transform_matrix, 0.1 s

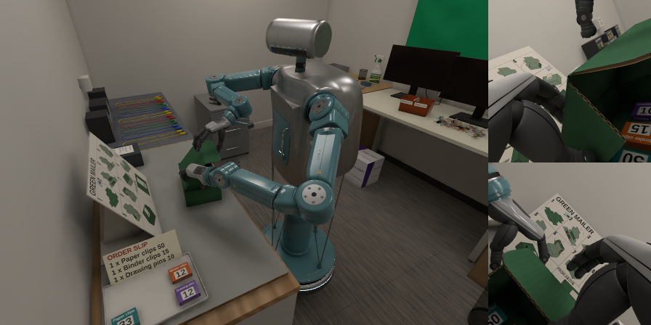R 448 35 996, 40 18 -90, 82 36 44, 80, tips 15 -1 124, 21 94 125, 4 94 125. L 512 127 914, 17 -48 -86, -77 48 -42, 52, tips 15 -13 124, 21 -80 125, 4 -81 126. Base. Camera 486 932 1493, -17 -83 -54, -98 21 -1
right matrix: -0.403 0.822 0.403 0.448 0.915 0.362 0.178 0.035 0.000 0.441 -0.898 0.996; gripper: 0.080; thumb: 0.015 -0.001 0.124; index: 0.021 0.094 0.125; middle: 0.004 0.094 0.125
left matrix: -0.613 -0.772 0.166 0.512 -0.734 0.479 -0.481 0.127 0.292 -0.417 -0.861 0.914; gripper: 0.052; thumb: 0.015 -0.013 0.124; index: 0.021 -0.080 0.125; middle: 0.004 -0.081 0.126
base: 0.000 0.000 0.000

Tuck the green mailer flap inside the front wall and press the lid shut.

right matrix: -0.362 0.856 0.369 0.439 0.932 0.332 0.144 0.034 0.001 0.396 -0.918 0.999; gripper: 0.069; thumb: 0.015 0.009 0.125; index: 0.021 0.088 0.126; middle: 0.004 0.092 0.125
left matrix: -0.614 -0.771 0.170 0.512 -0.735 0.479 -0.481 0.127 0.289 -0.420 -0.860 0.906; gripper: 0.058; thumb: 0.012 -0.007 0.124
